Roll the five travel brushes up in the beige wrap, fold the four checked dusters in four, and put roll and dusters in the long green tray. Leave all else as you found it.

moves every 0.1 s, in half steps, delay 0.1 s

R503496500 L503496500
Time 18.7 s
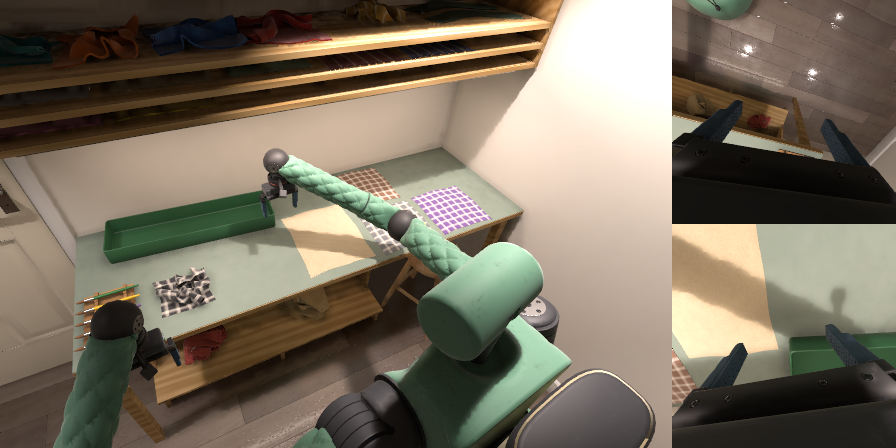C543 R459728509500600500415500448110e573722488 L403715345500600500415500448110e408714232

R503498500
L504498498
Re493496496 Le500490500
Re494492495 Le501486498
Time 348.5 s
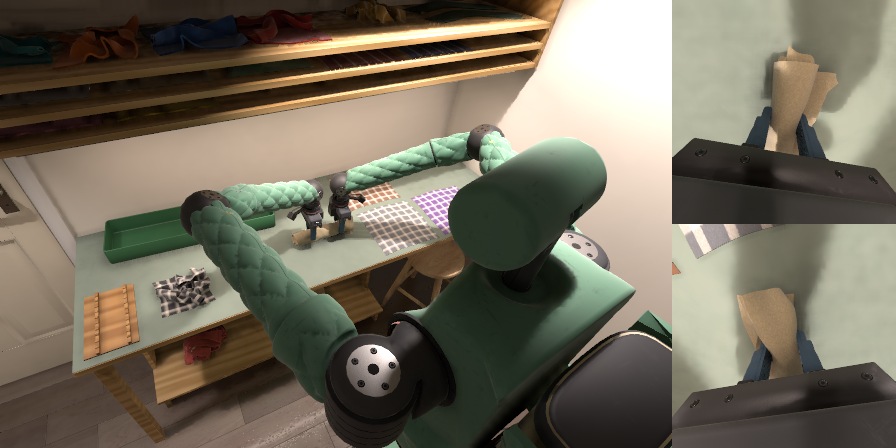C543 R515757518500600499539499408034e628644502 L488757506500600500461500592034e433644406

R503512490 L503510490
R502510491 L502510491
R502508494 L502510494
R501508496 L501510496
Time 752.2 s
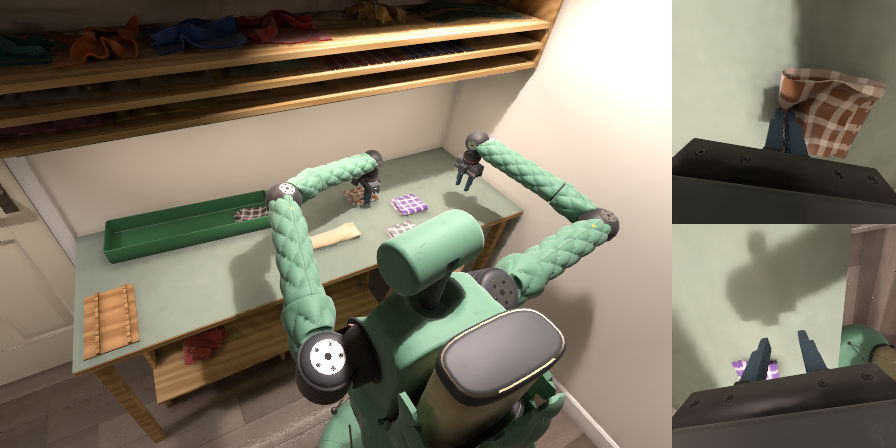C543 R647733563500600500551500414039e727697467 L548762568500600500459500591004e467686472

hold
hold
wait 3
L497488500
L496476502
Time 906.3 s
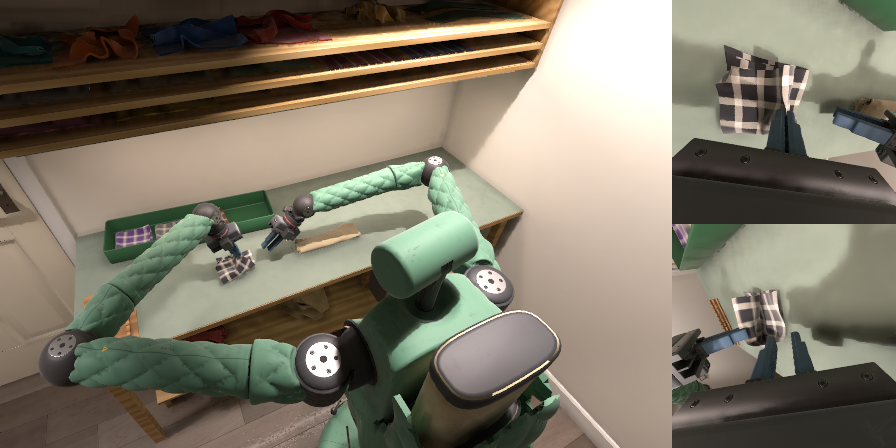C543 R449749483436570469563572530021e605692531 L425748471527595513587470539002e368693345

R568472532509500484500e539466497 L518512507485506530500
R556478527507500485500e534474497 L515512507487506528500
R550486522506498487500e525488498 L513514506491504526500
R543490518503498490500e523492498 L513514506492502525500
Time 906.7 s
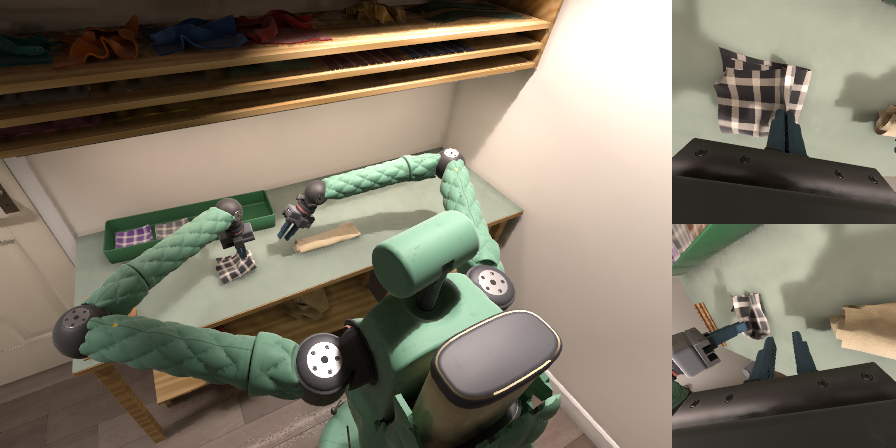C543 R463743490444579473571562534024e616683531 L429752473506600502593494537002e369690358

R540490518505500491503 L515514505490502523500
R537490518505500491500 L515512505490504523500
R534490516505500491505 L512512505490504523500
R531494513504500493500 L510514503492502522500
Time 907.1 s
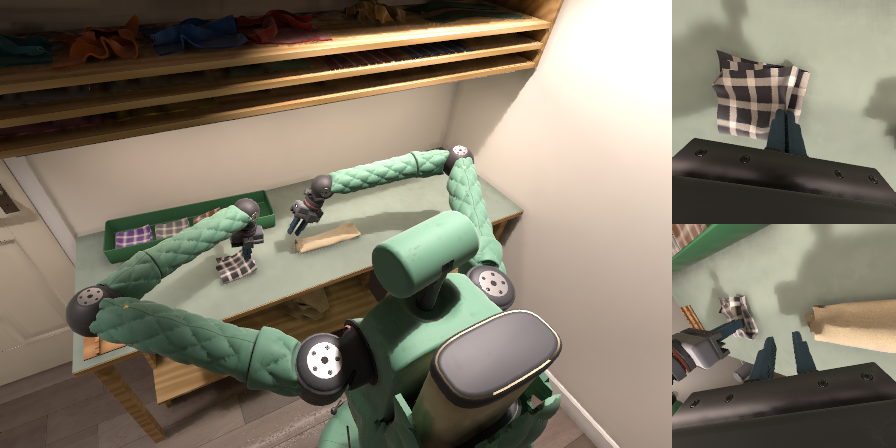C543 R472741494450583476575555537025e622680530 L431755474488599496593513534002e371687370

R529492512504500493500 L509514502492502522500
R526492509505500491500e504488498 L509508502490502523500
R522494508505500491500e498488499 L506504502490502523500
R515496505502500494500e497498500 L504502501495502515500
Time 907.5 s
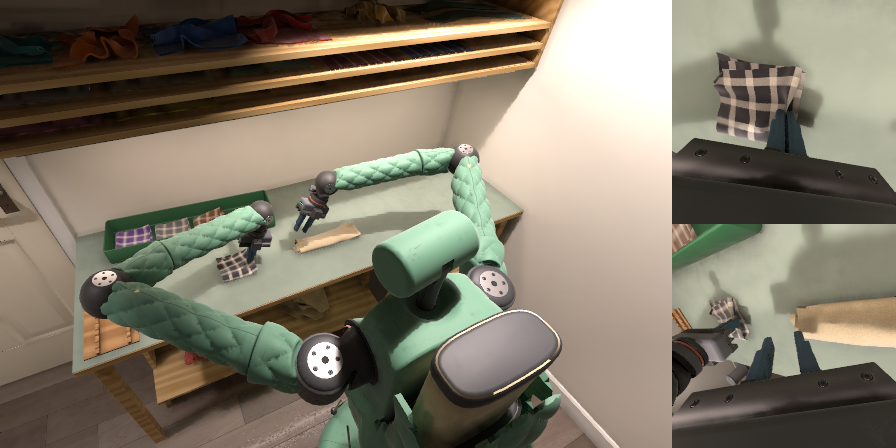C543 R478740497456587479578549538029e626677529 L433759475471595490590531531002e374685380

Re492504501
hold
hold
L503496500499500502514
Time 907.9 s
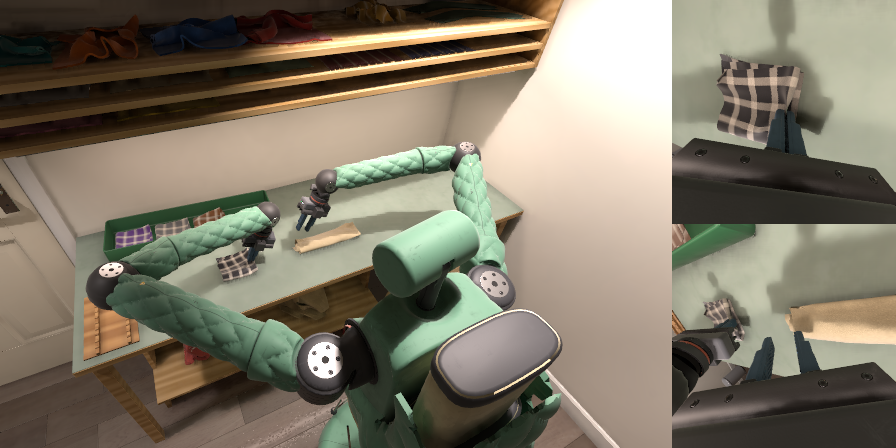C543 R479740498458588479580547539029e626675529 L433759475465593488588537530002e375684384

L503496500499500502512
L506494500
L506490500501500498500
L507482501502498494500
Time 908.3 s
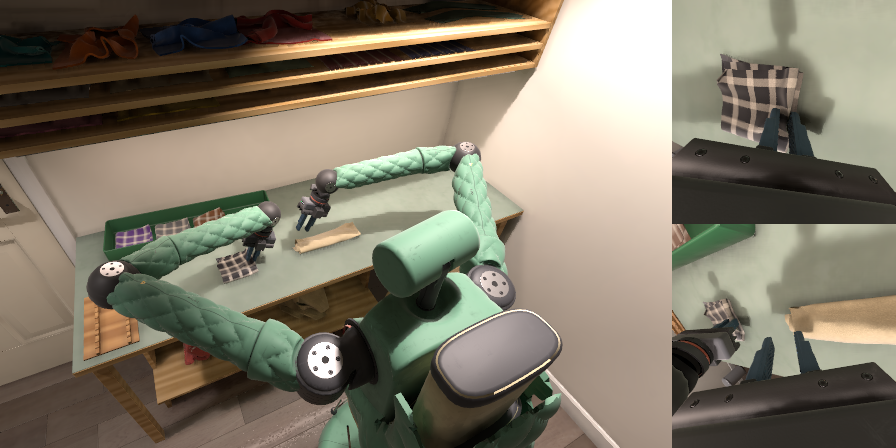C543 R479740498458588479580547539029e626675529 L433759475465593488588537530014e376684385

L509474502505494491504
L510466506505494488500
L510462506505492488503
L506470502505484491500e500494497
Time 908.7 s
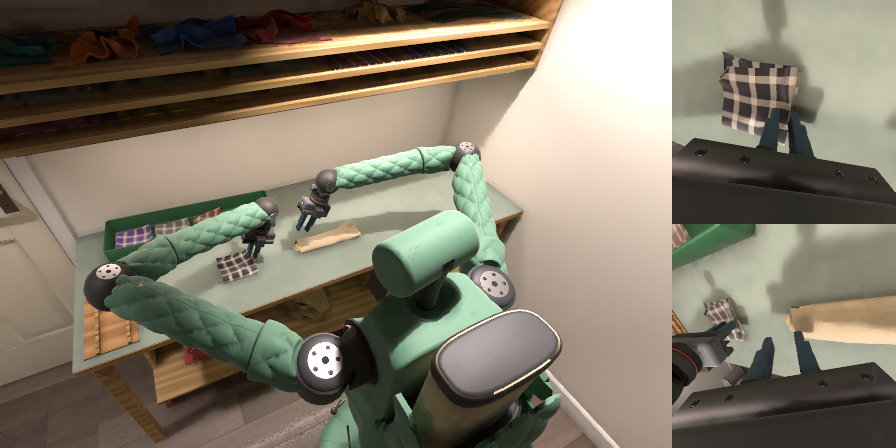C543 R479740498458588480580547539029e626675529 L435754476471595489589531533018e375683382

L503482500507476492500
L500488497508472494500
L495488496507470495500
L493488496507468495500
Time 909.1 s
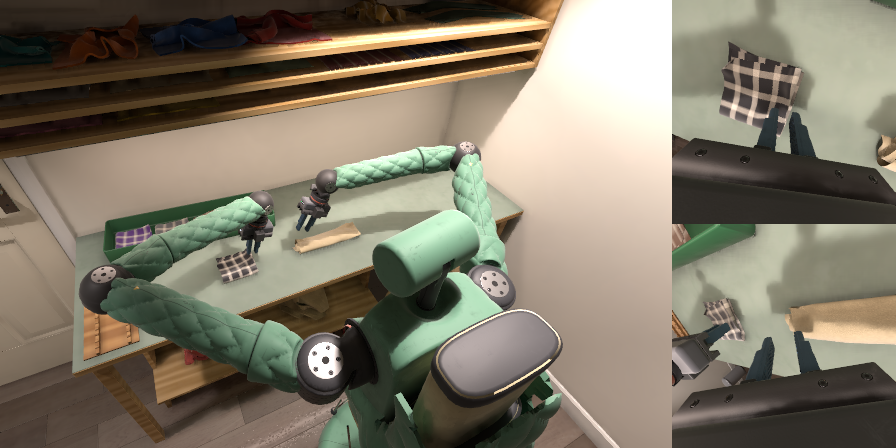C543 R479740498458588479580547539029e626675529 L435750476479597490584523549017e374682379

L493490496507468495500
L490490494508468494497
L488490492508468494500e496502480
L488490492507468495500e496502483
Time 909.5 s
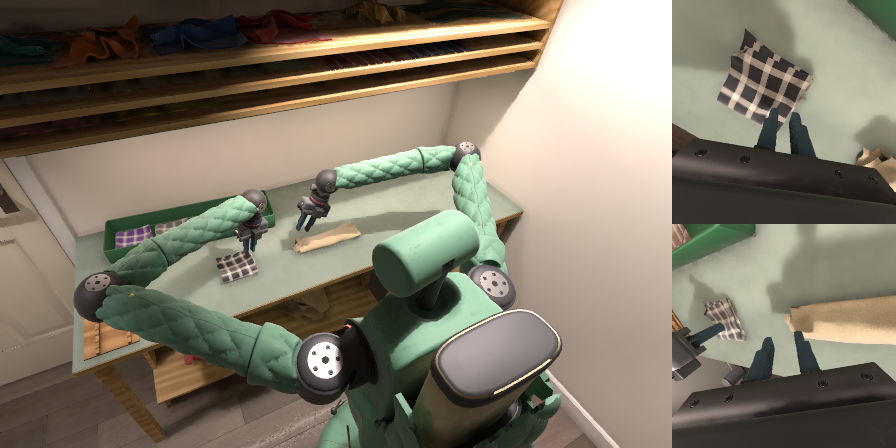C543 R479740498458588479580547539029e626675529 L433748476485599491570517569017e373684374

L487490494507468495500
L485494493507468495500
L485494493507468495500
L487492494508470494500
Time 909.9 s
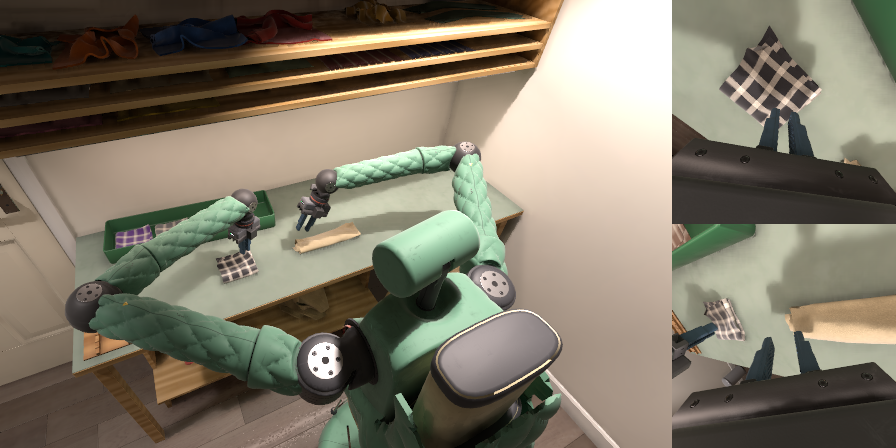C543 R479740498458588480580547539029e626675529 L429747474492599493551510585014e371685368

L488494492508470494497
L488496492507468495500
L488496495507468495496e497504485
L488496495505468497500
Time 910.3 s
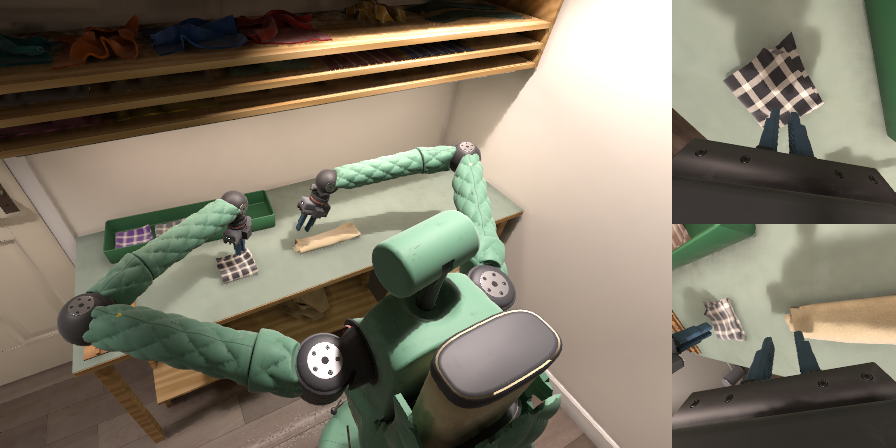C543 R479740498458588480580547539029e626675529 L426747473497600497530503595013e370687362

L488496495504468498500
L490498497503468500500
L488498495501468498500
L490500494500466500500
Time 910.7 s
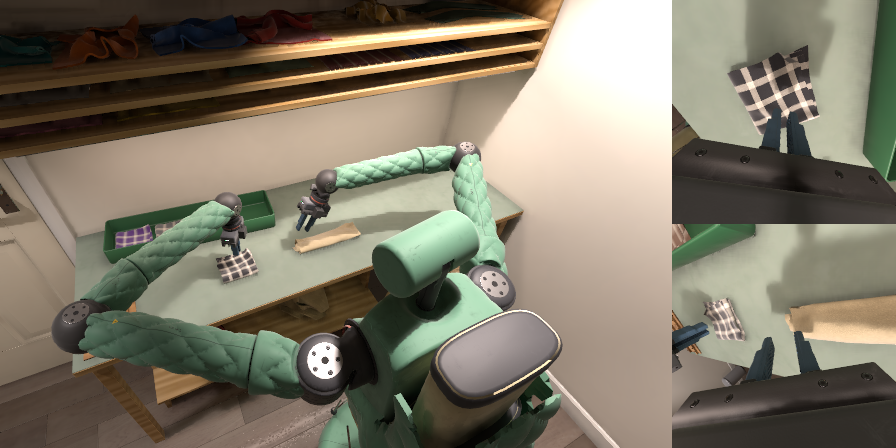C543 R479740498458588480580547539029e626675529 L423747472499600500505500600010e369687358

L490500494500468500503
L488502495500468500503e500500500
L490502497500468500497e500500503
L490502497500466500500e500502503
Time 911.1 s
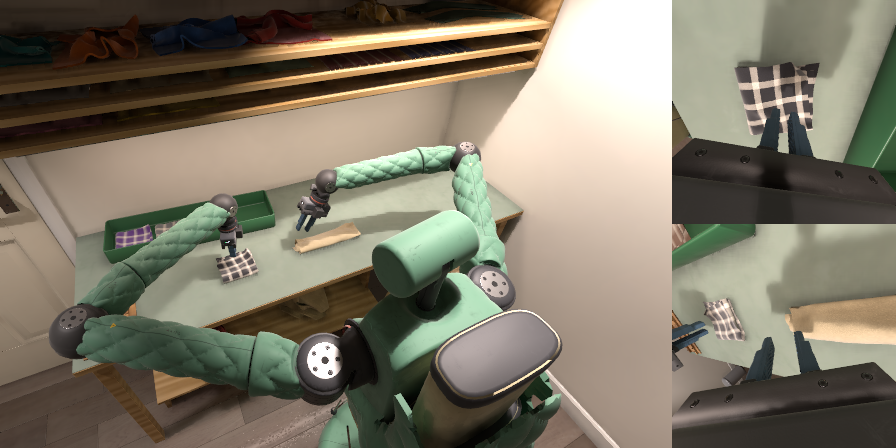C543 R479740498458588479580547539029e626675529 L420748471500600500480500598013e369687355

L488502495500466500500
L490502494499468502500
L491504495499468502500
L490504497500466500500
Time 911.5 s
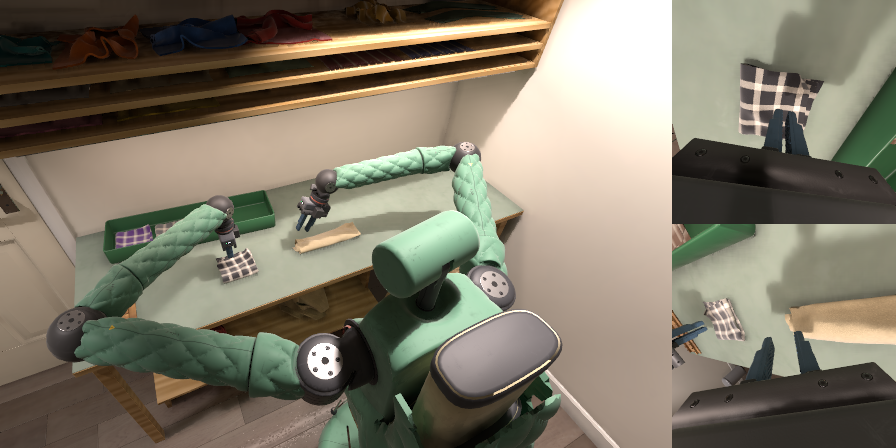C543 R479740498458588480580547539029e626675529 L417749470500600500456500590006e369688353

L490504497502466501500
L490504497502468501503
L491504495500468500494
L493504496500466500500e500500506
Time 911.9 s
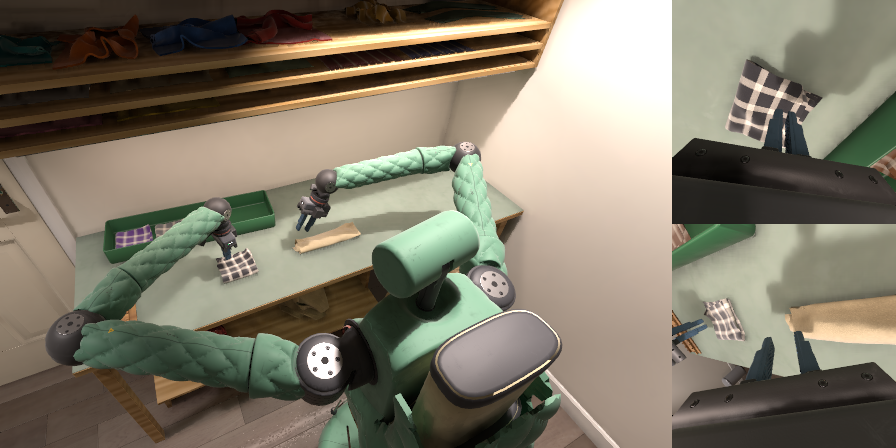C543 R479740498458588480580547539029e626675529 L414750470499600500434499575006e369689352

L493504496500468500500
L494502498500468500500
L494500498500466500500
L495500496500466500500
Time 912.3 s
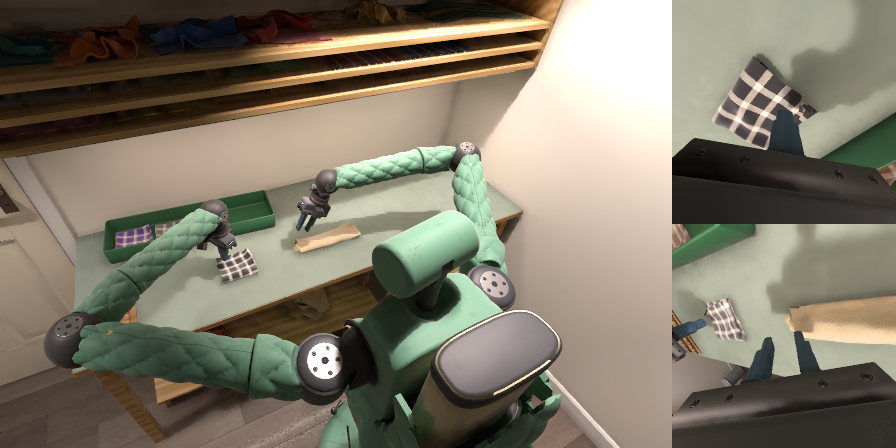C543 R479740498458588480580547539029e626675529 L412752469500600500418500557000e368689350

L497500497500470500500
L498500499500482500500
L501498498
hold
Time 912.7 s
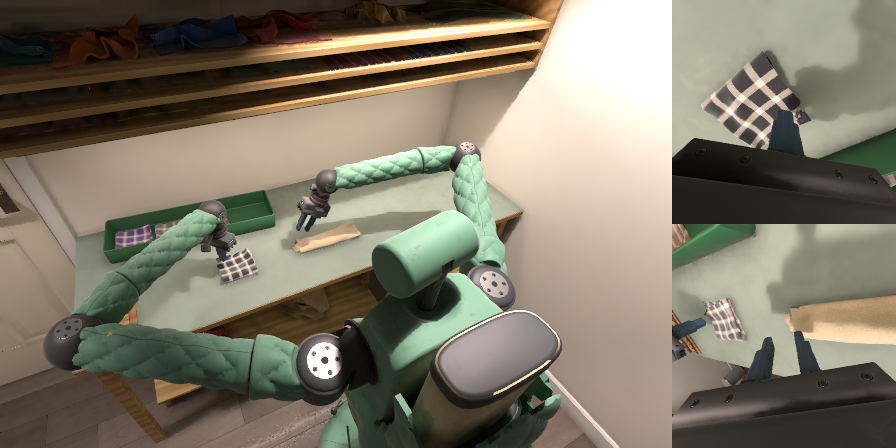C543 R479740498458588480580547539029e626675529 L411753469500600500408500539000e368690350

hold
L503506500
L503518500500502500500
L502524501500504500500e501502517
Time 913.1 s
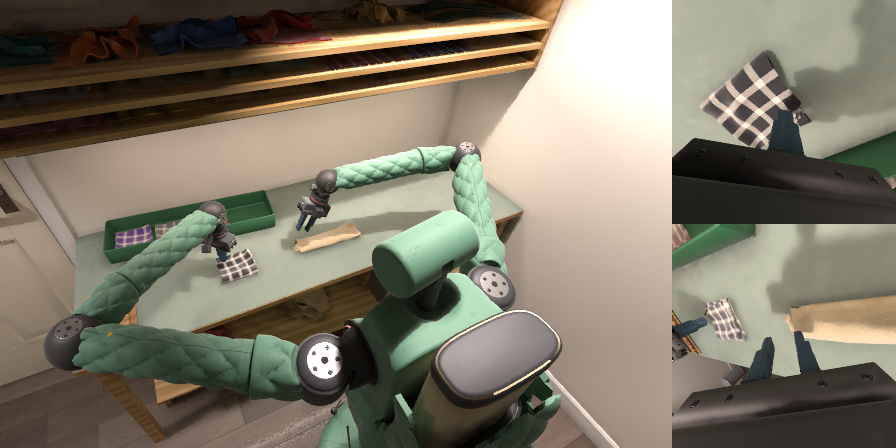C543 R479740498458588480580547539029e626675529 L411754469500600500407500538000e368690350

L502524501e501502517
L502522501502504501500
L503520500
L503508500500502500500
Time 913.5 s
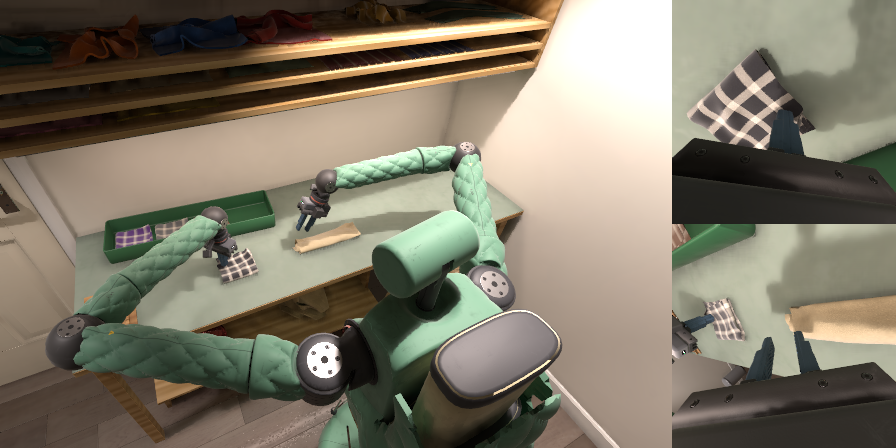C543 R479740498458588480580547539029e626675529 L411760469500600500409500541000e368691351

hold
hold
L500498500500500500514
L497498500500500500511
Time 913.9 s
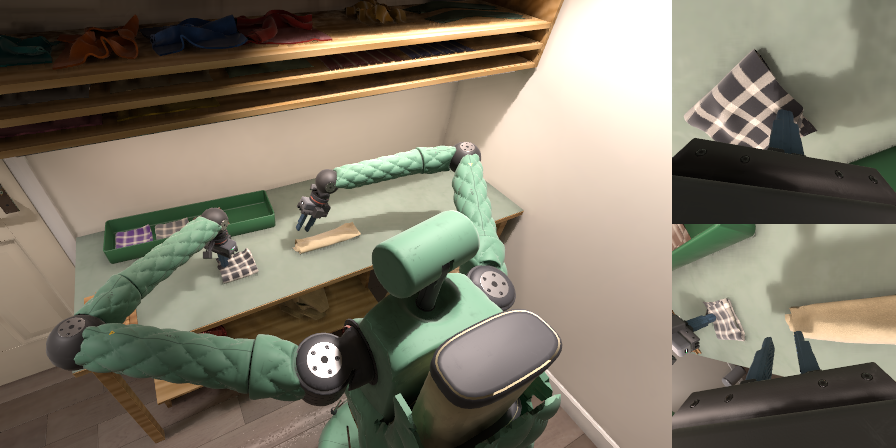C543 R479740498458588480580547539029e626675529 L411761469500600500409500541000e368691351

L496496502
L496496502499500502503
L495498503
L495498503500500500511
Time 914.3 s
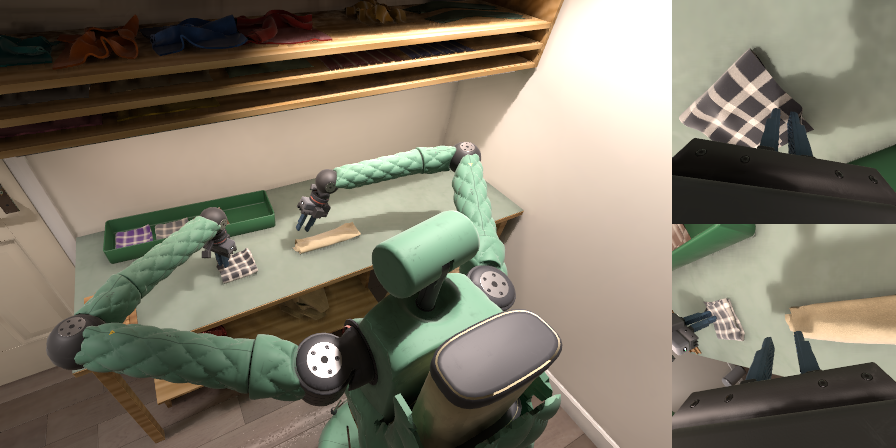C543 R479740498458588480580547539029e626675529 L409761470500600499409500541017e368691351

L495496503
L495496503502500501505
L496498502
L496498502500500500506
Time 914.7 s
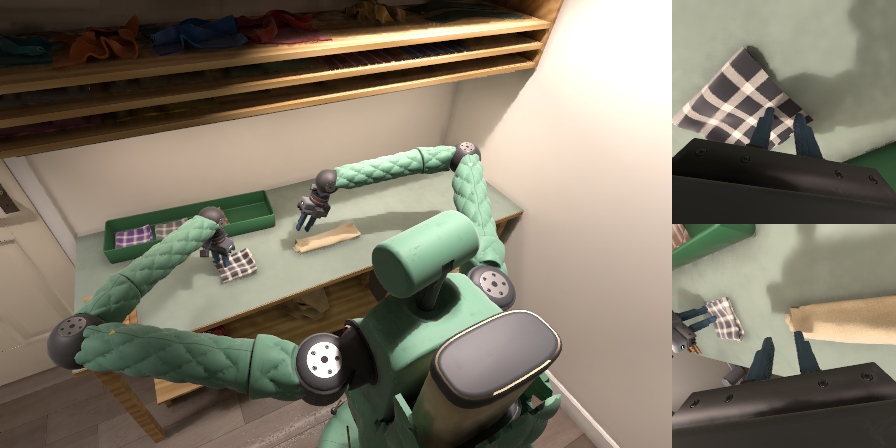C543 R479740498458588480580547539029e626675529 L408761471500600500409500541028e368692351

L496498502
L496498502500500500506
L496496502
hold
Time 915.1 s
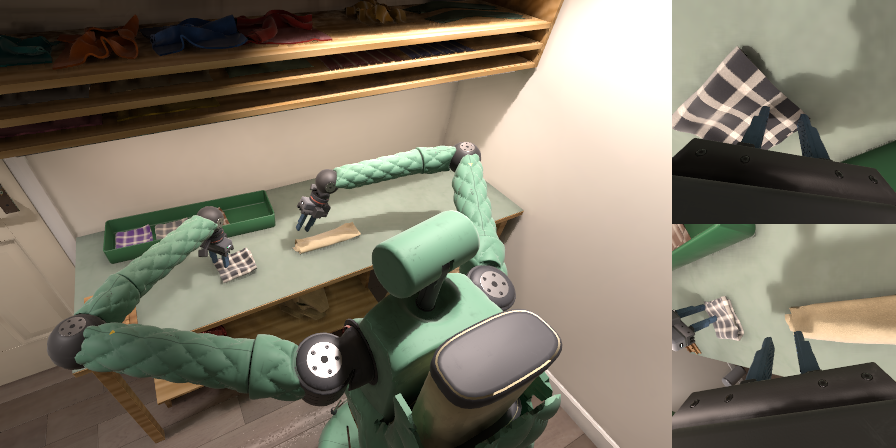C543 R479740498458588480580547539029e626675529 L406761471500600500409500541040e368692351

L500492500
L501488498
L501476498500502500500
L501464498500504500503
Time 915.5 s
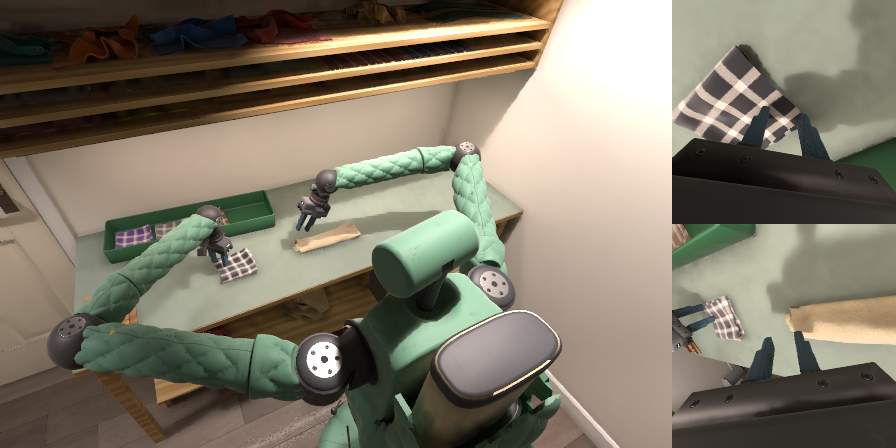C543 R479740498458588479580547539029e626675529 L406760471500600500409500541040e368692351

L501460498500504500503
L501466498500504500503
L503478500
L503490500
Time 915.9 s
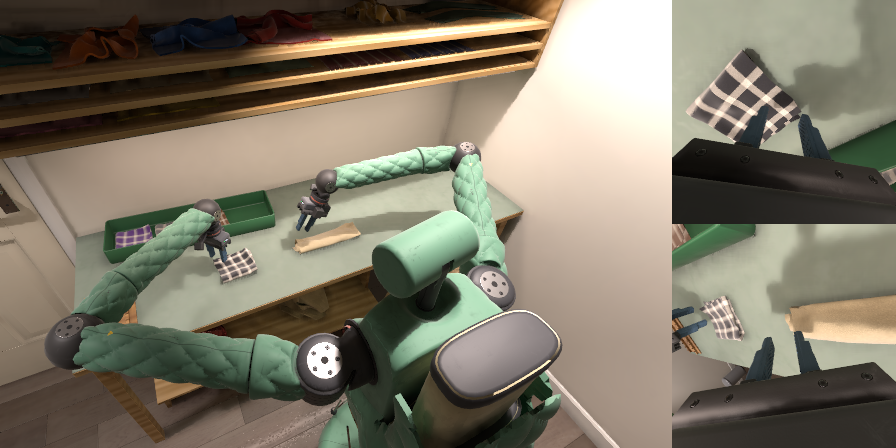C543 R479740498458588480580547539029e626675529 L406753471500600500410500544043e368690351

hold
hold
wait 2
L515492492502512501496
L528488482502526501494e502492504
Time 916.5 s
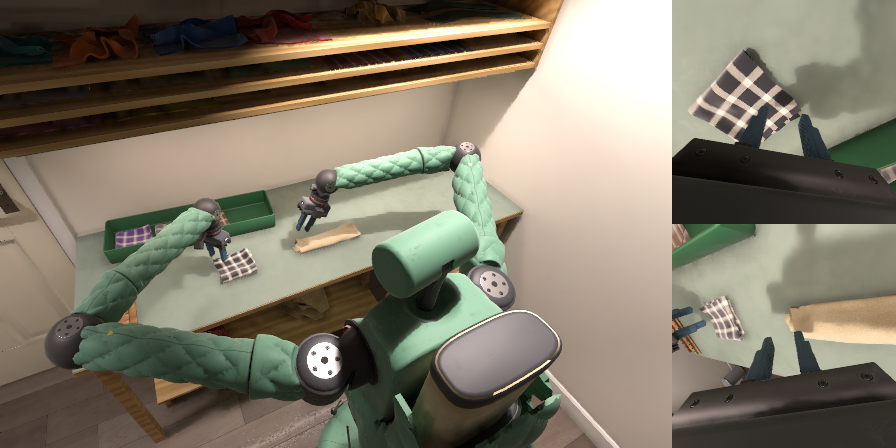C543 R479740498458588479580547539029e626675529 L406753471500600500410500544043e368690351

L536486476499530502500e500492500
L542484473500530500497
L542488473500530500500
L541490474500530500500
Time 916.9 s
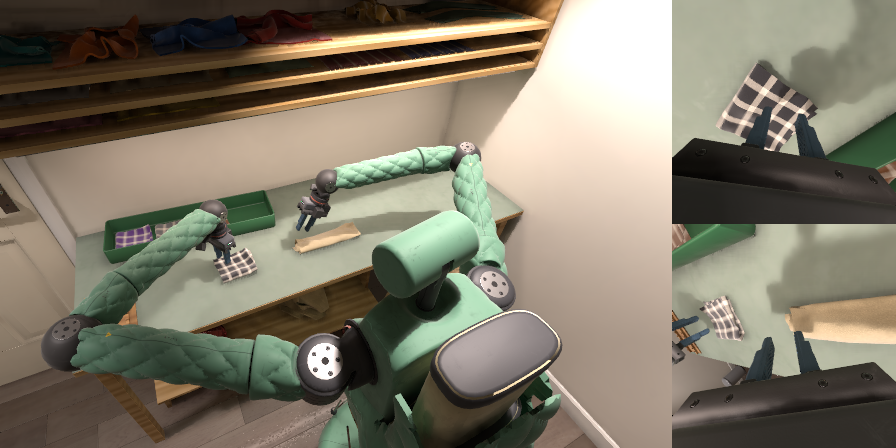C543 R479740498458588479580547539029e626675529 L413751467499600500421499562034e368688348

L541496474498530499500
L541502474498528499497
L539506476500526500500
L537506479500526500500
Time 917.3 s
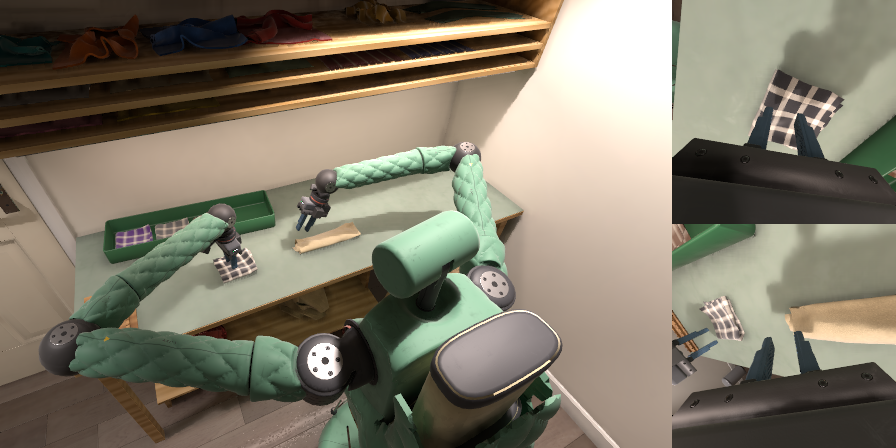C543 R479740498458588479580547539029e626675529 L421750461500600500437500578031e368689346

L535508480500528500500e501498508
L529506485500526500500e501500511
L518500492500516500500
hold
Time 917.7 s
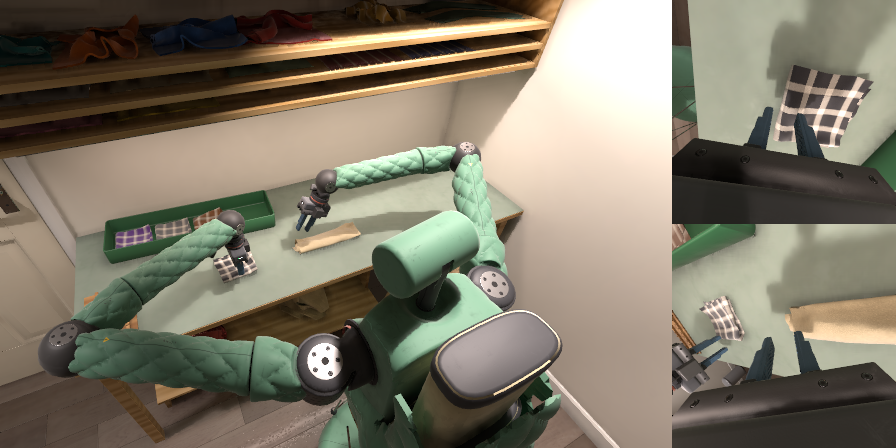C543 R479740498458588479580547539029e626675529 L428752457500600500454500589031e368689346

L501498498
hold
hold
hold
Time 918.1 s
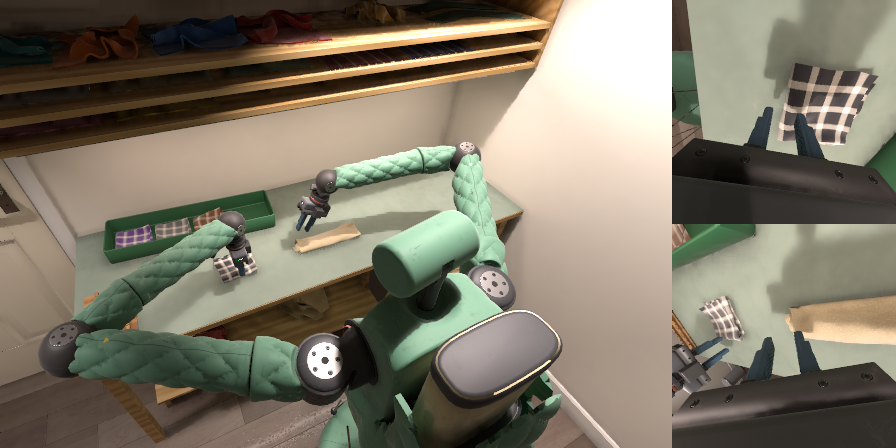C543 R479740498458588479580547539029e626675529 L429753456500600500457500590031e368689346

L498510499
L494522498
L494524498
L498520499
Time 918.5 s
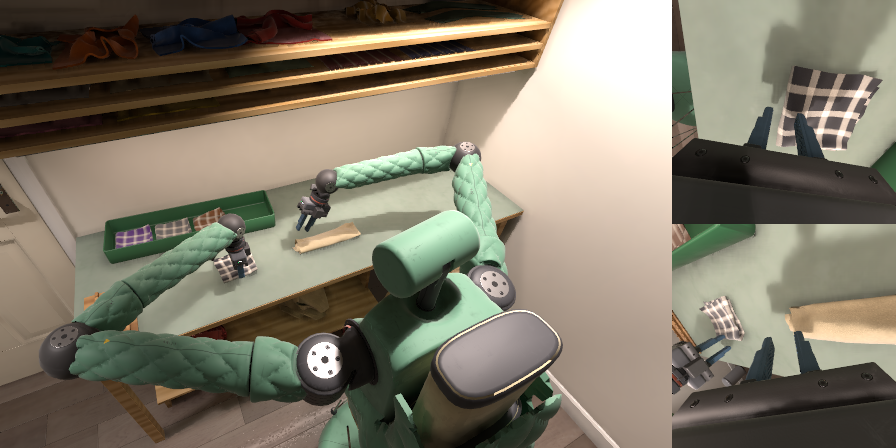C543 R479740498458588480580547539029e626675529 L428756456500600500457500590031e368691345

L502518501
L500518503
L500516503
L500512503
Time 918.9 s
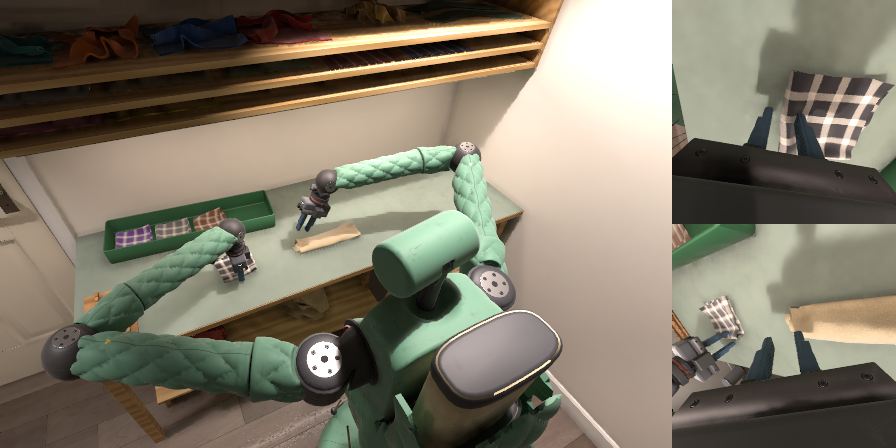C543 R479740498458588480580547539029e626675529 L427760457500600500456500590031e368693346

L502504501
hold
hold
L500500503500500500495
L500500503500500500493
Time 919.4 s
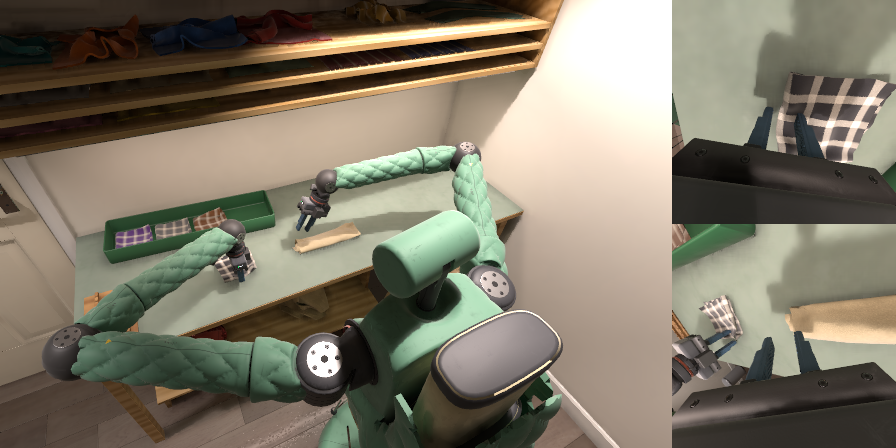C543 R479740498458588480580547539029e626675529 L427762457500600500456499590031e368693346

L499500504
L500500503499500502496
L500500503
L500500503500500500495
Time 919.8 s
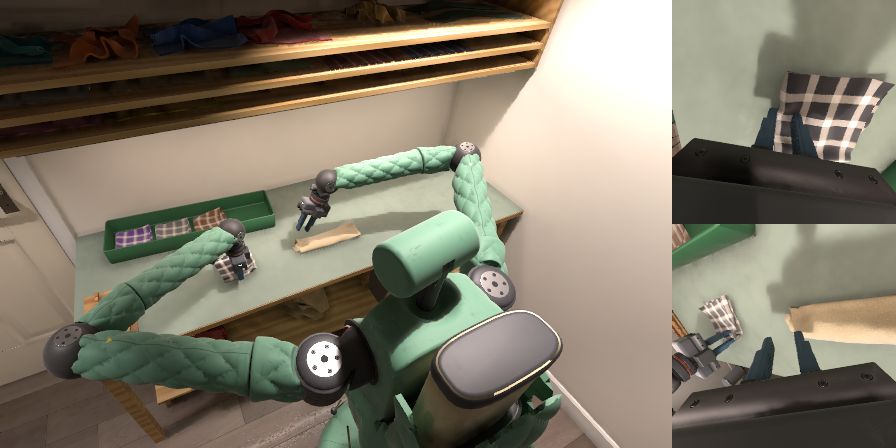C543 R479740498458588480580547539029e626675529 L426762458499600500456499590020e368693347

L500500506
L500500506500500500495
L499500504
L499500504500500500497
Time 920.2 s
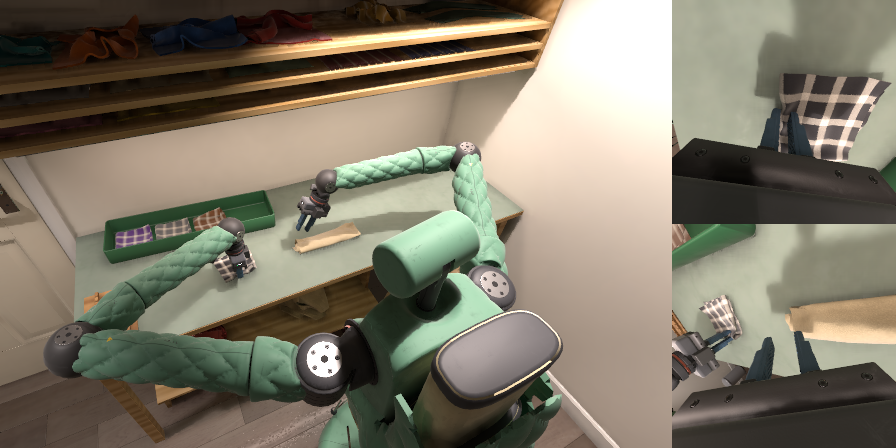C543 R479740498458588480580547539029e626675529 L426762459500600500456500590012e368693347

L499500504
L502502504500500500497
L500500503e501498514
L502500501e501496511
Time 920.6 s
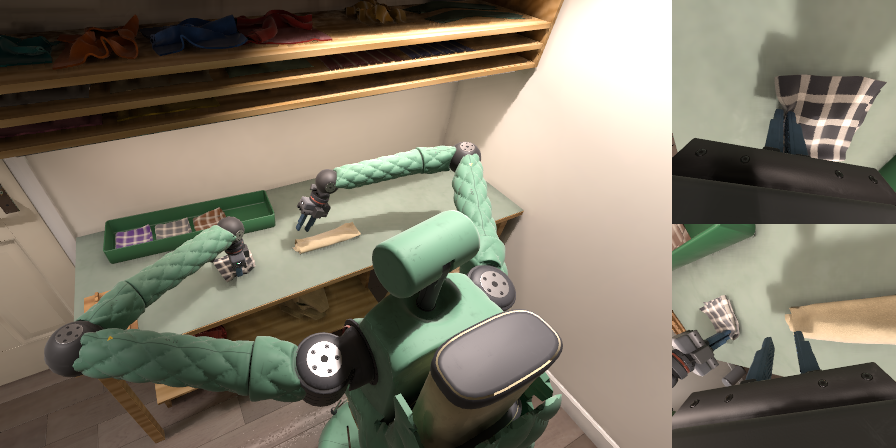C543 R479740498458588480580547539029e626675529 L425762460500600500456500590004e368693348

L502500501
hold
L502500501500500500496
L503500500500500500497
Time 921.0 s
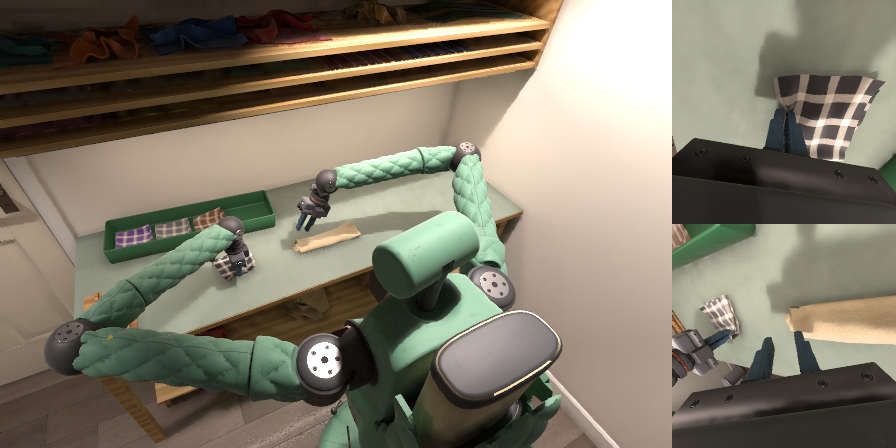C543 R479740498458588480580547539029e626676529 L425762460500600500456500590004e368692348

hold
L501500498500500500509
L500490503
L499480504
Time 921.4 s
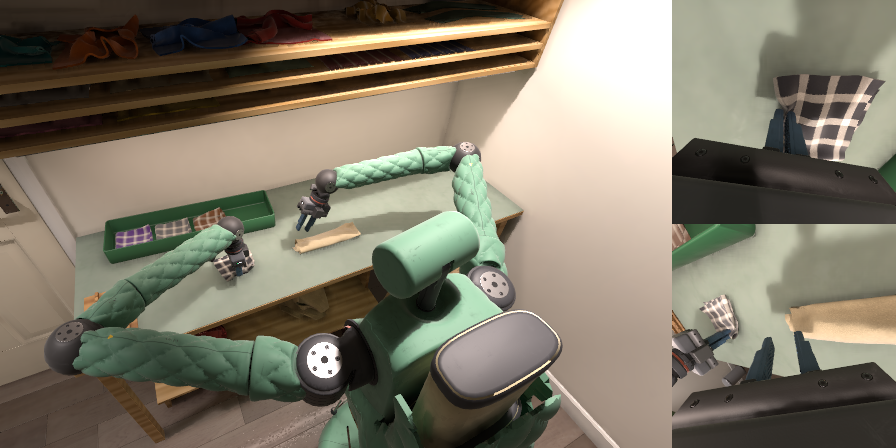C543 R479740498458588480580547539029e626675529 L425762460500600500456500590005e368692349

L498470509
L497464510
L497460510500502503500
L497458513500504503500
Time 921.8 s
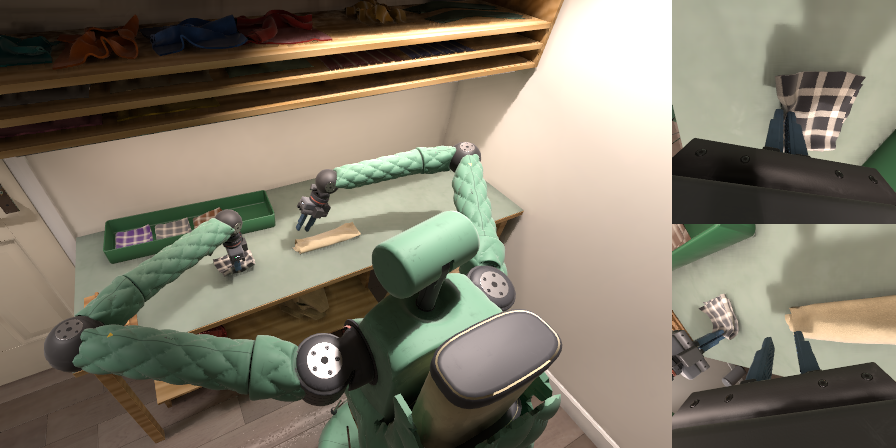C543 R479740498458588480580547539029e626675529 L424755463500600500457500590004e368691350

L496454517500506500500
L496450520500506500500e503480524
L496448523500506500500e503478527
L496446526500508500500e504482530
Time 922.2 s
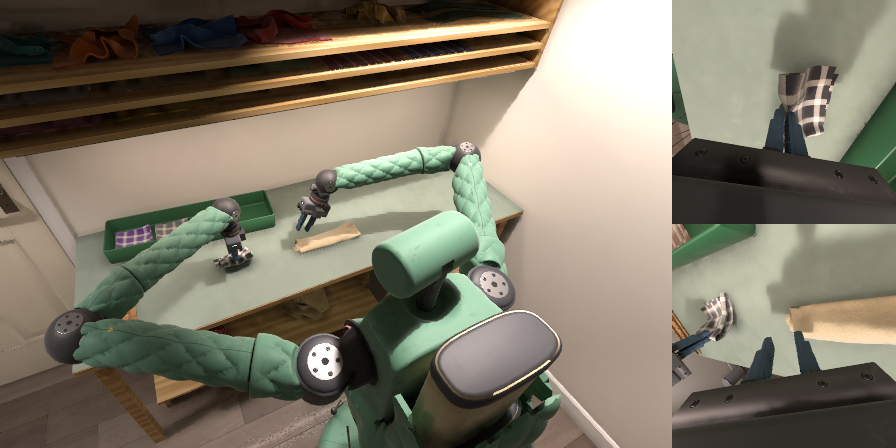C543 R479740498458588480580547539029e626675529 L423746467499600500460500592004e369687352

L496446526500508500500e504486530
L497444529500510500500e505482534
L498444530500516500500e507480538
L501440533502522501500e509480542
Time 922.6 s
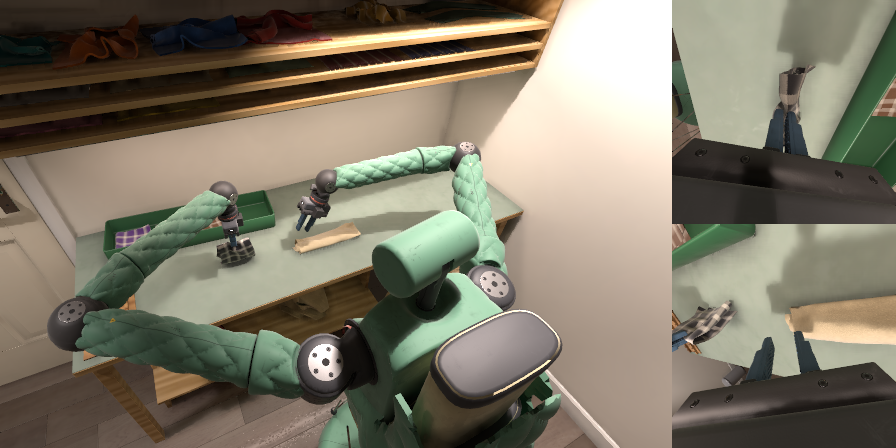C543 R479740498458588480580547539029e626675529 L421734473500600500468500595004e370682357

L507440538502526501500e511478549
L509440539500526500500
L508462525500516500500
L503484508
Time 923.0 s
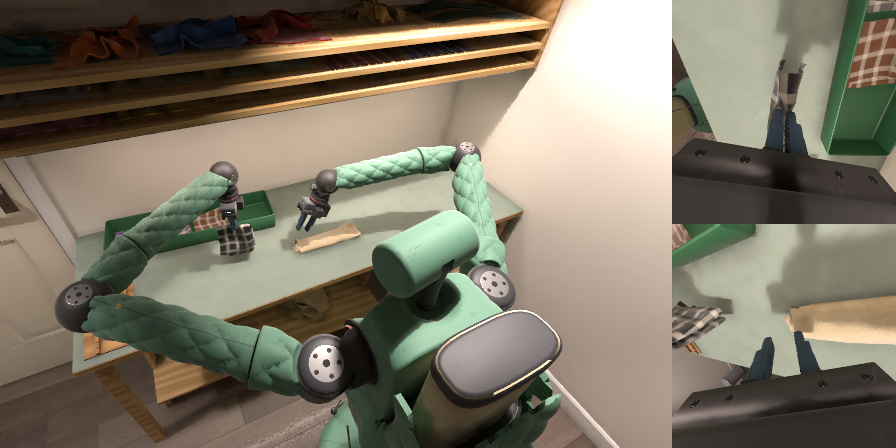C543 R479740498458588479580547539029e626675529 L422722481500600500486500599004e372677365

hold
hold
hold
hold
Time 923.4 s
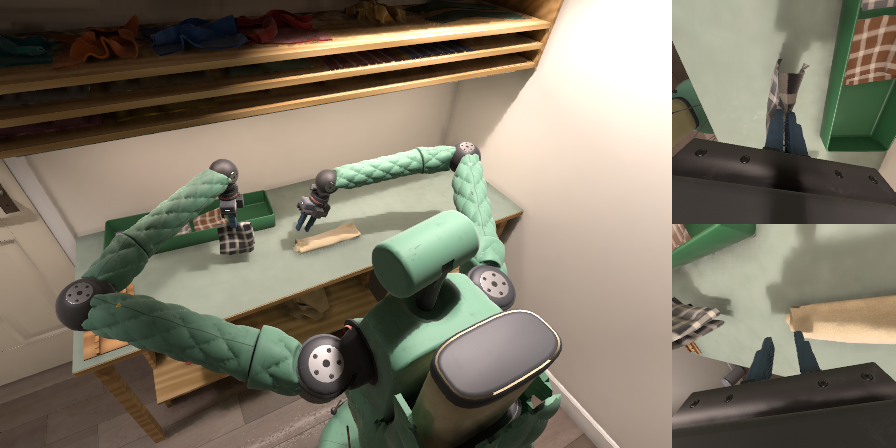C543 R479740497458588480580547539029e626675529 L422722481500600501486499599004e372677366

hold
hold
hold
L507482514500512500500
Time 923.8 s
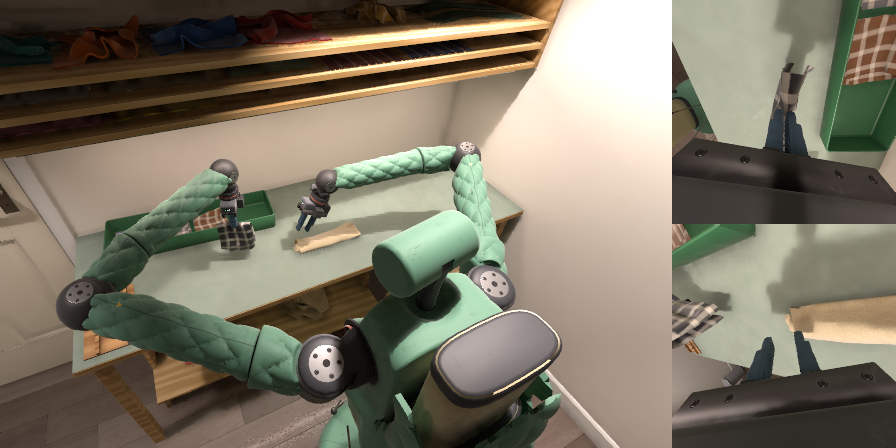C543 R479740498458588479580547539029e626675529 L422722482500600501486499599004e372677366

L511466530500524500500
L513462540499528502500
L512466544499526502500
L510472543502528501500
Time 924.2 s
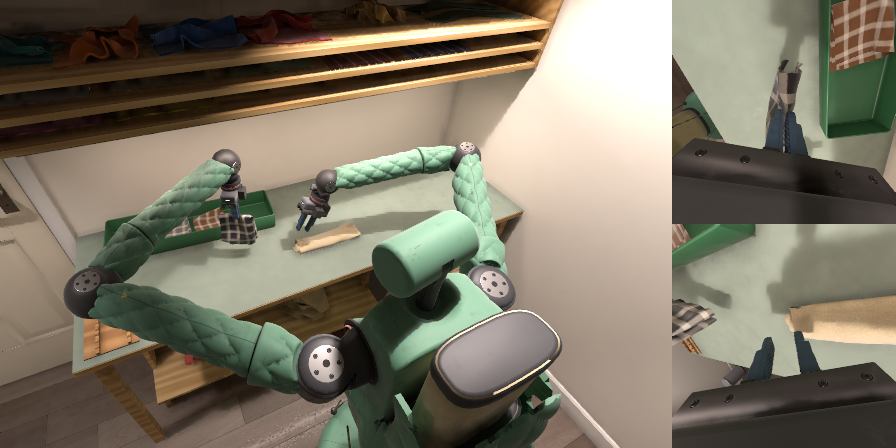C543 R479740498458588480580547539029e626675529 L424716489500600500503500600004e374674372

L510482540502530501500e515492550
L510486543500532500500
L512486544500532500500
L512488544500532500500
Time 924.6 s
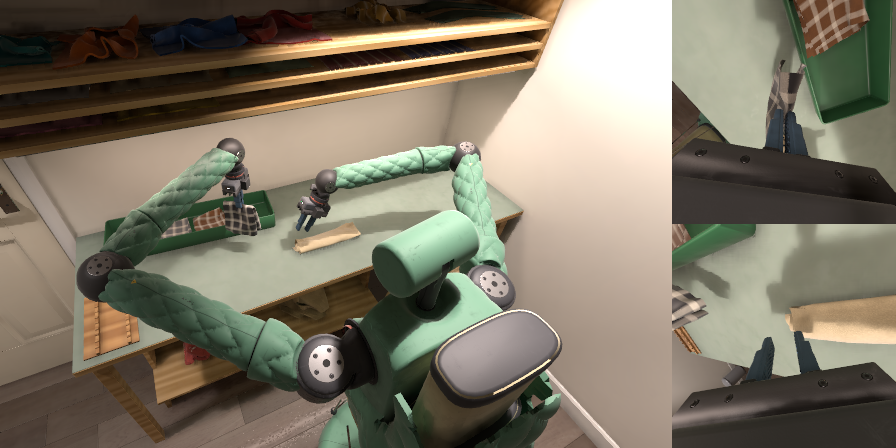C543 R479740498458588480580547539029e626675529 L426712498500600500526500597004e377672381

L509488545502532501500
L511490546502532501500
L511492546500530500500e521500552
L508494546500530500500
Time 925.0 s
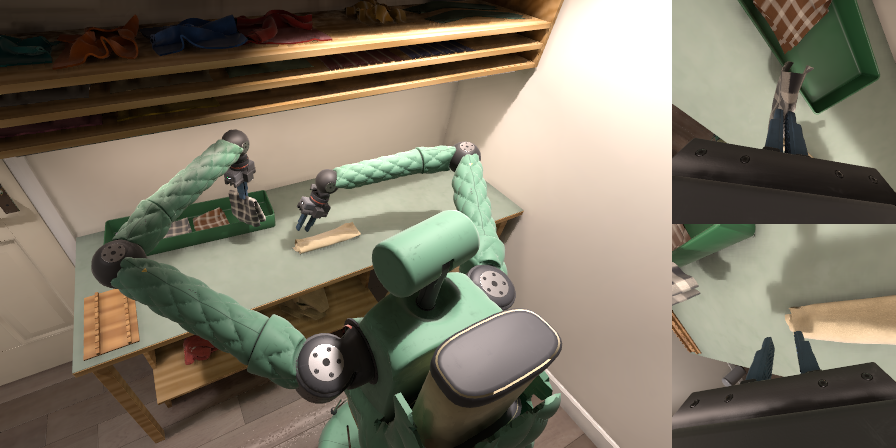C543 R479740498458588480580547539029e626675529 L428711509500600500549500587004e380672391

L508492546503532500500
L507494548503532500500
L505496549500532500500
L501498551500532500500
